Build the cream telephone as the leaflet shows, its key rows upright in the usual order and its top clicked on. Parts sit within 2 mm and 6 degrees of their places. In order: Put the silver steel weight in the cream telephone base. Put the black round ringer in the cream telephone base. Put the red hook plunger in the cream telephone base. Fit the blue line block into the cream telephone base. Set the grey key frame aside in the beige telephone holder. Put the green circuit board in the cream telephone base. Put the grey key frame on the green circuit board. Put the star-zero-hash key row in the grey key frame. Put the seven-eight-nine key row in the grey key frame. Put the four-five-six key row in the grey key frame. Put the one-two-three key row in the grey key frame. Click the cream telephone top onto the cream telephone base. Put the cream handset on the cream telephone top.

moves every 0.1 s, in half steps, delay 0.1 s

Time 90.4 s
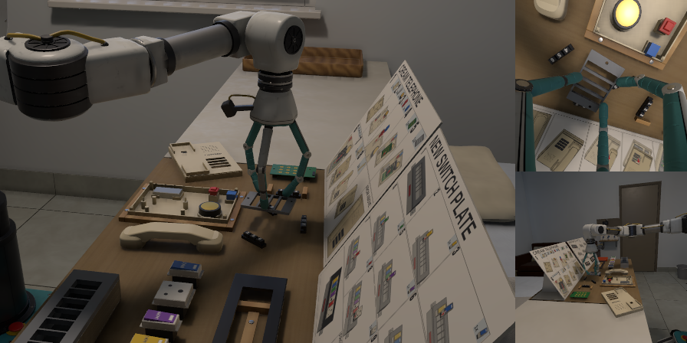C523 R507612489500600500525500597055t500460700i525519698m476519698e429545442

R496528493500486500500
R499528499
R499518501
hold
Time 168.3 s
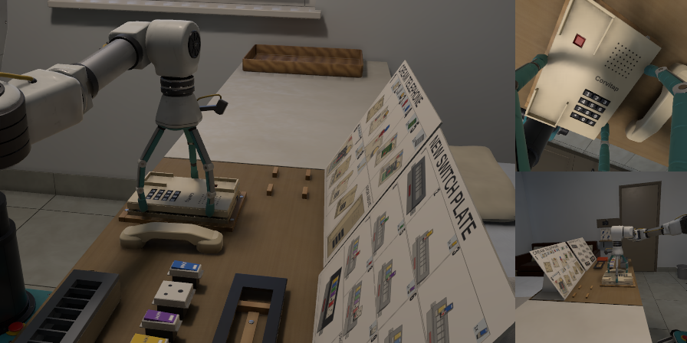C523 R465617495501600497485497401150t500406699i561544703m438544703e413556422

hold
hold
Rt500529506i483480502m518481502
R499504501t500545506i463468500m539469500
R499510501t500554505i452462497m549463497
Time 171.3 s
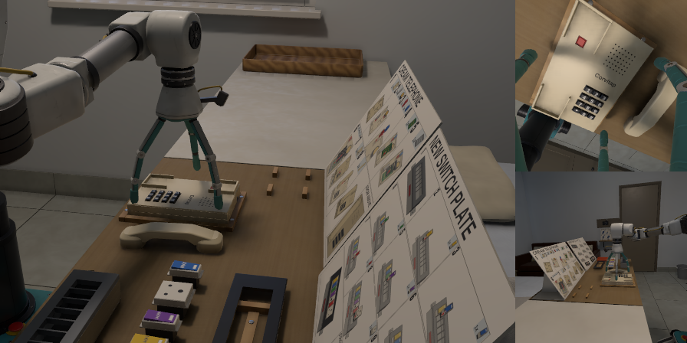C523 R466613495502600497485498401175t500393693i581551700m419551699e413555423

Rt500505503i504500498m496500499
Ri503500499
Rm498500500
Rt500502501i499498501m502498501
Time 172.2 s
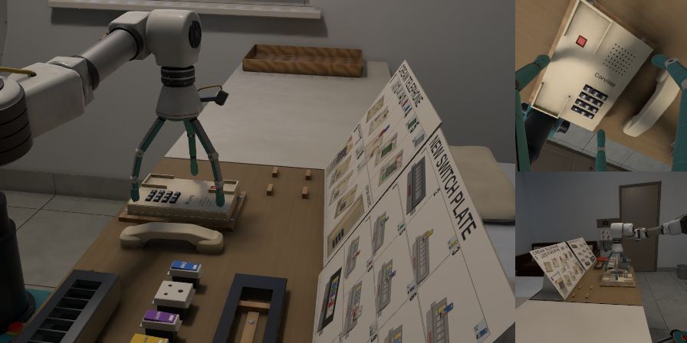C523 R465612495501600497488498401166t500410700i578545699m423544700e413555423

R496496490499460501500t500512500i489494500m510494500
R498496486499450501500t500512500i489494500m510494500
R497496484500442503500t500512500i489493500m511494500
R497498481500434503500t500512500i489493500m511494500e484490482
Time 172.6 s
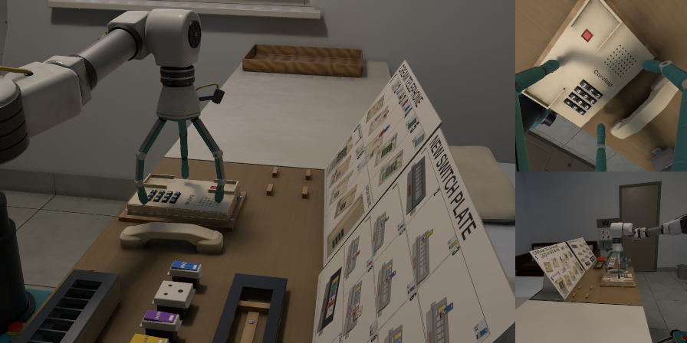C523 R465612493501600497509497400138t500424700i565538699m435537699e412554421

R498498480500426503500t500512500i489493500m511494500
R498498477500418503500t500512500i489494500m511494500
R497498476500410503500t500512500i489494500m511494500
R496498474500408503500t500512500i489494500m511494500
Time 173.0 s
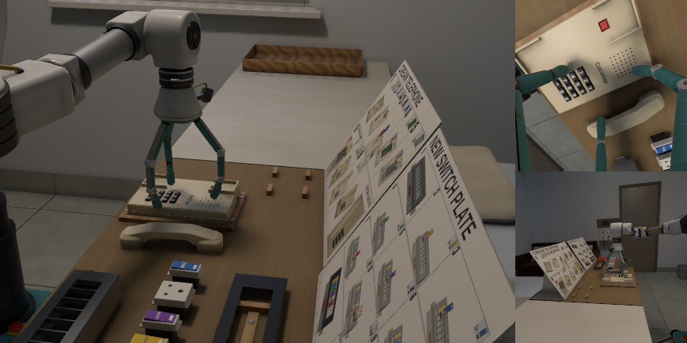C523 R465612490501600498548498413105t500440700i551529699m449530699e410552419

R496498474500406500500t500512500i489494500m510494500
R496498474500406500500t500512500i491495500m509494500
R497498473500406500500t500511499i487493499m513492499e480488481
R498498474500406503500t500501500i499500500m501499500
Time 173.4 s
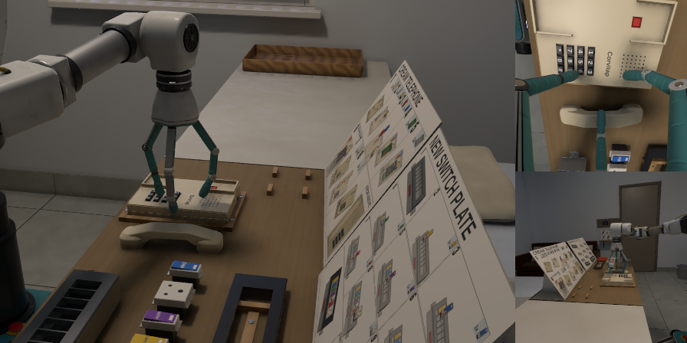C523 R465612485501600498586498450075t500456700i537522699m462522699e407552416

R498498474500406503500t500506499i493496499m507496499
R497496476500406503500t500499501i503502501m497502501
R496498474499406501500
R496498474500406500500i504502501
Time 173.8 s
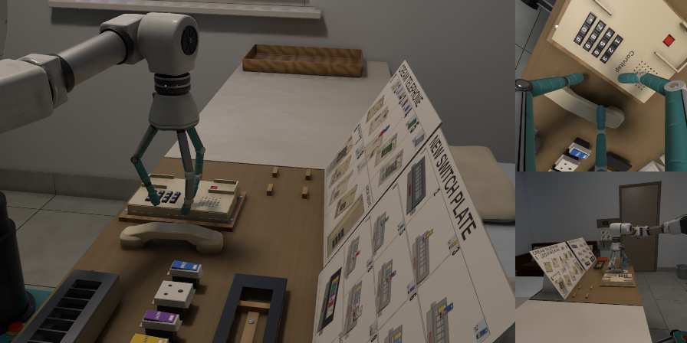C523 R464612481500600499600500501060t500463699i531518699m469518699e404550413

R497498473500406500500t500499500
R498498474501406501500
R498496474499408501500e482490486
R497498476499410501500
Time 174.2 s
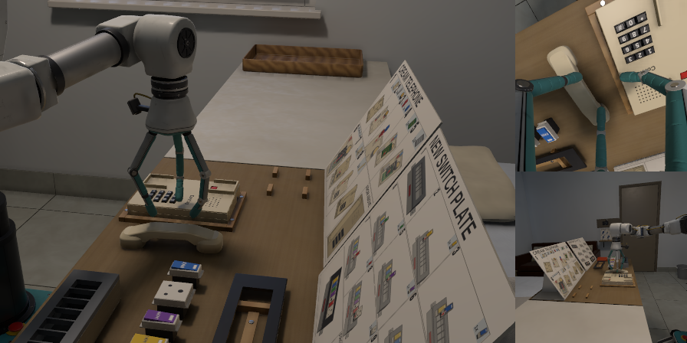C523 R464612476500600499585500553067t500460700i534520700m466520700e400550411

R497496479500414500500
R497498479501422501500
R497498481501430501500
R497500484500440500500
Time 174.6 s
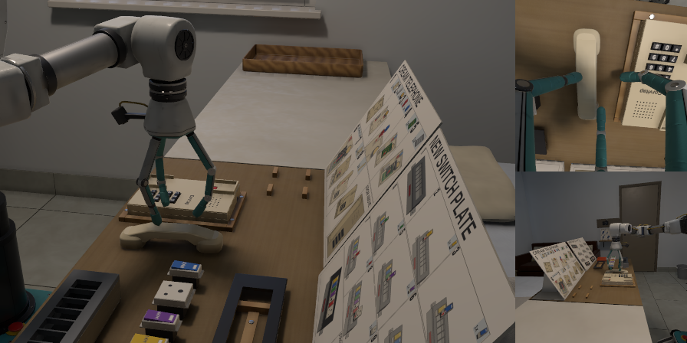C523 R464612472500600500549500587067t500460700i534520700m466520700e398548409

R496500487500448500500
R498500489500458500500
R498500491500466500500
R499500496500476500500
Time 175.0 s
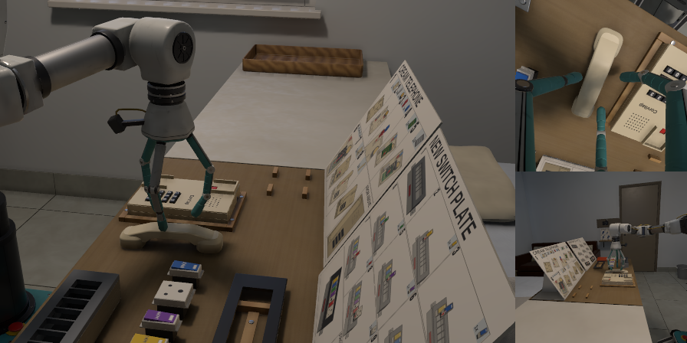C523 R464612469500600500519500598067t500460700i534520700m466520700e396549408

R499500499499484499500
hold
hold
R499498501
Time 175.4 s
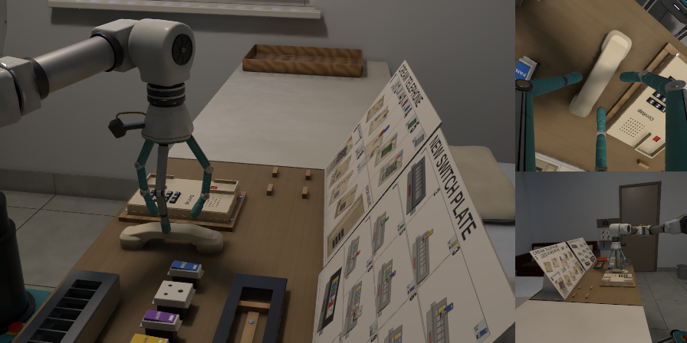C523 R464613468500600500508500600067t500460700i534520700m466520700e395549407

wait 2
R499510501t500506500i495497500m505497500
R500522503t500512500i490494500m510494500
R500530503t500513500i490494500m511494500
R500528503t500512500i489494500m511494500
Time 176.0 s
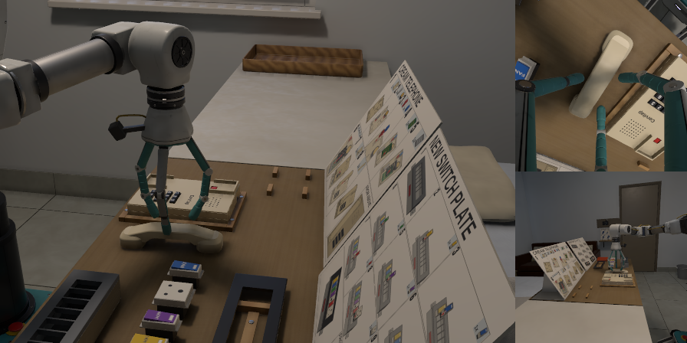C523 R464614468500600500507500600056t500466700i530517700m470517700e395549407

R497518503t500504499i496498499m504497499
Rt500507497i493494497m507494497
Rt500510496i492492496m509491496
Ri493492497m507492497
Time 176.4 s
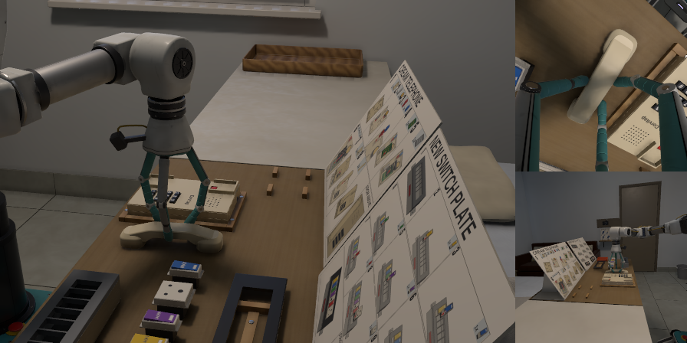C523 R464618468500600500507500600041t500471700i522515699m478515699e395551407

Rt500513498i493491498m508491498
Rt500512498m507491498
Ri494490498m507490498
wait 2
R500488503i495490498m505490497e499490499
R498472504
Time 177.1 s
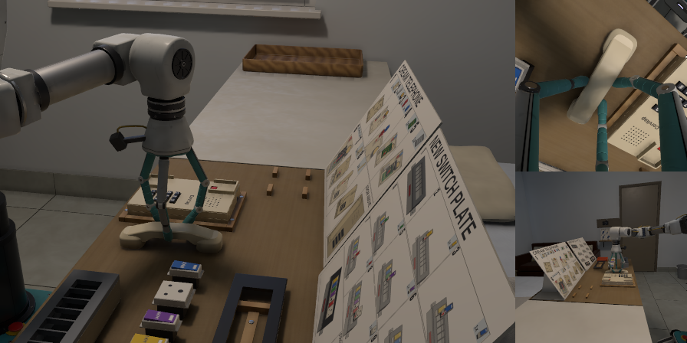C523 R464618468500600500507500600038t500472699i520514698m480514699e395551407

R501446516
R501428534500502500500i495490498m504490498
R505436571500504500500
R506456605500506500500
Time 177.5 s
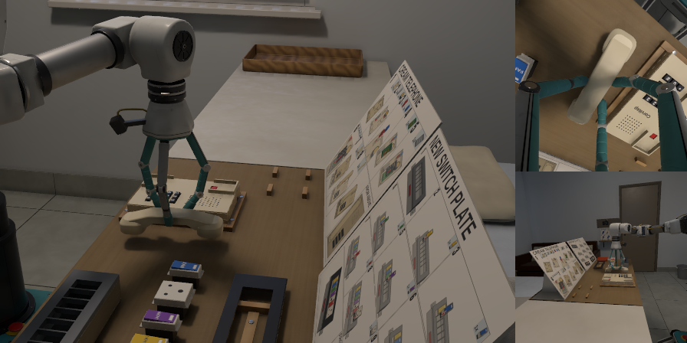C523 R464610471500600500508500600038t500471700i520513699m480513699e397548408

R509478635500506500500e586496565
R510488648500508500500i497490498m503490498
R510496651500508500500
R510498645500508500500
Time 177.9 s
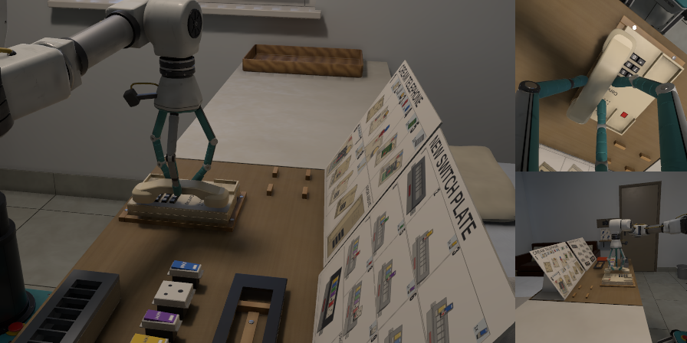C523 R466606492500600500512500599039t500471700i520512699m480513699e410547418

R507500618500506500500
R504500585
R502500547
hold
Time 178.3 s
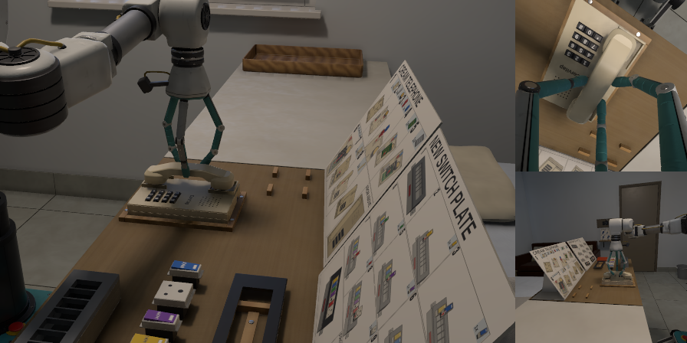C523 R467607511500600499515501599039t500471700i521512699m480512699e422548431

R498498507
hold
hold
R497498503
R498498507496502501500
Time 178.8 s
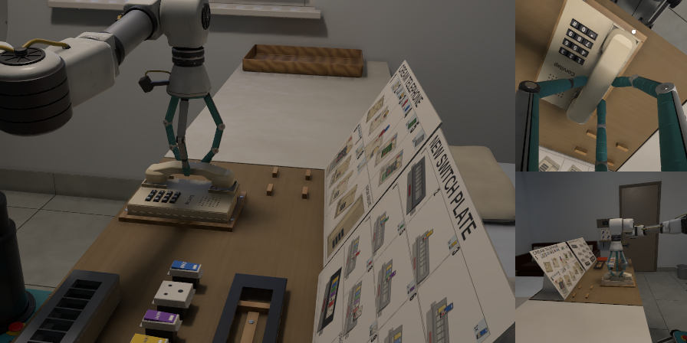C523 R468607512500600500515500599039t500471700i521512699m480512699e423548433

R498498507493502501500
R500500508
R498502504
R499504501
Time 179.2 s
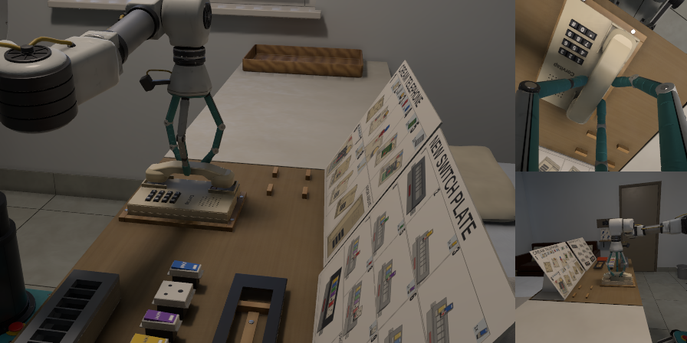C523 R468607513499600497516503599039t500471700i521512699m480512699e425547435

R499504501
R499504501
R497504503
R497504503
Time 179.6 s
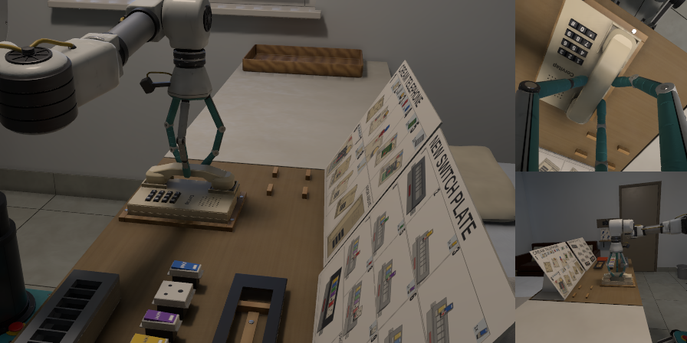C523 R468608513499600497516503599039t500471700i521512699m480512699e425548435

R497506503
R500506503
hold
hold
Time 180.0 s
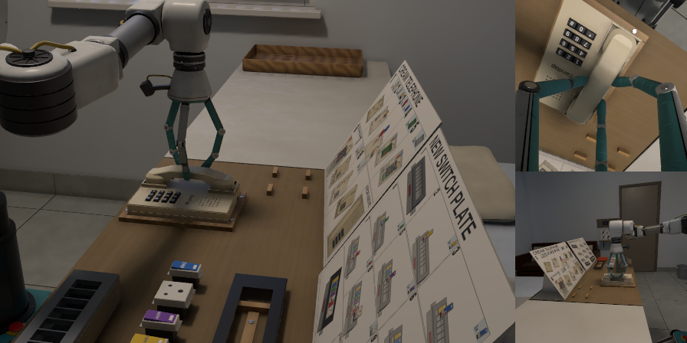C523 R468610513499600497516503599039t500471700i521512699m480512699e425549435

hold
R497500503t500511498i498493499m502493499
Rt500504500i499498500m501498500
Rt500499500i501500500m499500500
R499500501t500499500i501501500m499501500
Rt500498500i502501500m498501500
Rt500498500i503501500m497501500
Rt500495499i507503500m493503500
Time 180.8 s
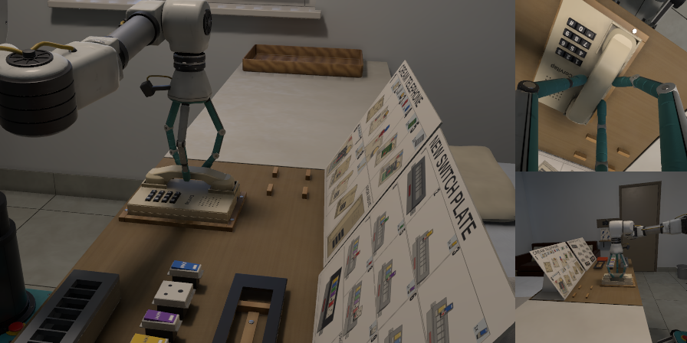C523 R467610513499600497516503599042t500468700i522514699m479514699e425549435

Rt500490499i512506500m488506500
Rt500490500i512507501m487507501
Rt500494500
Ri504502500
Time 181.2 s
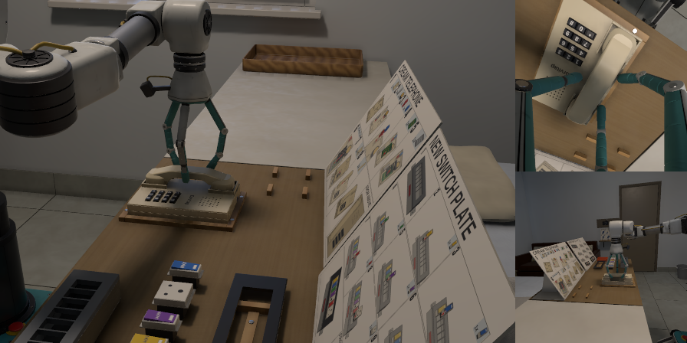C523 R468610513499600497516503599065t500458699i533519699m467519699e425549435

Ri502501500
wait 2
R499496501
R499488501
R499476501
R497454503e501462499
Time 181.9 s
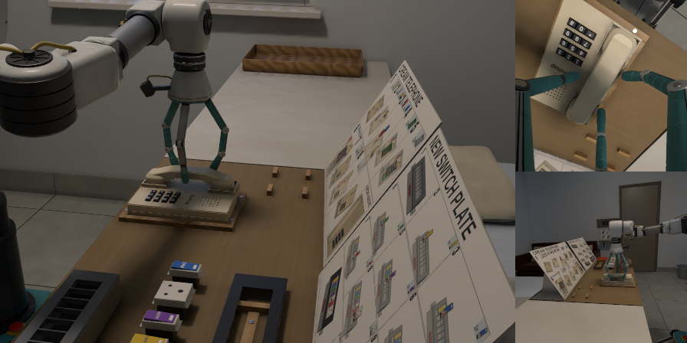C523 R468610513499600497516503599073t500457699i537522700m463522700e425549435

R497434503e502432496
R498414504e502420496
R499406501e500426497
R500408503e499430501
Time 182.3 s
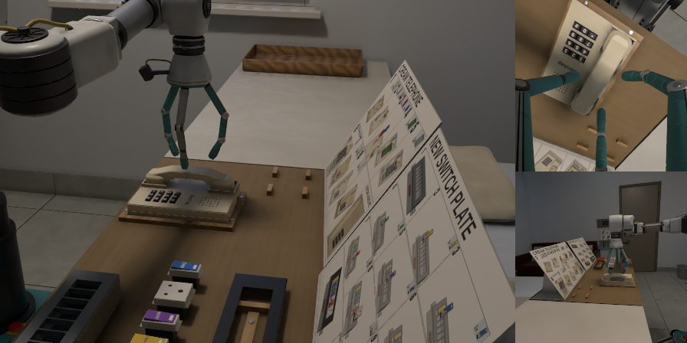C523 R467601513500600497516503599073t500457699i537522700m463522700e425540435

R499420501e496430501
R497446503e496448501
R497472503e496472498
hold
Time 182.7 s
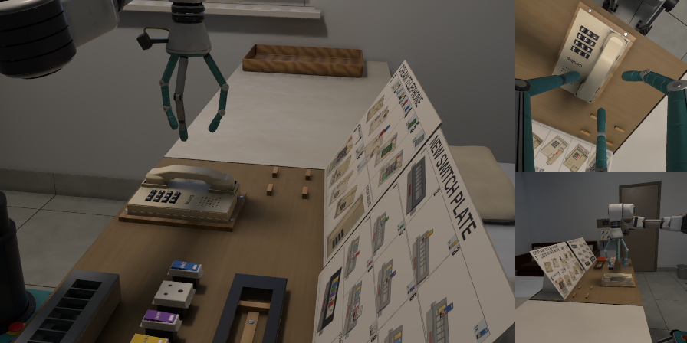C523 R468587513500600497516503599073t500457699i537522700m463522700e425528435

hold
hold
hold
hold
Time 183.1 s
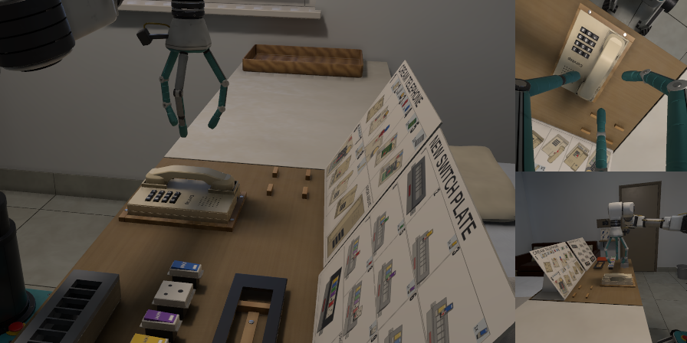C523 R467586513499600497516503599073t500457699i537522700m463522700e425527435

hold
hold
hold
hold
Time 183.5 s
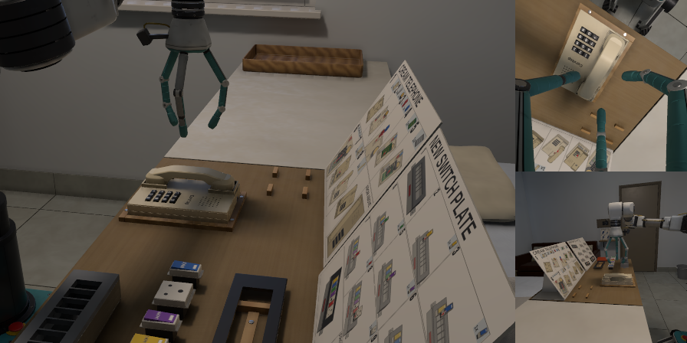C523 R467586513499600497516503599073t500457699i537522700m463522700e425527435

hold
hold
hold
hold
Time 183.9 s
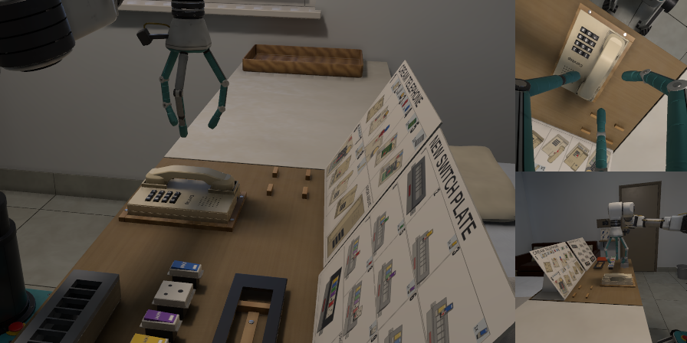C523 R467586513499600497516503599073t500457699i537522700m463522700e425527435

done
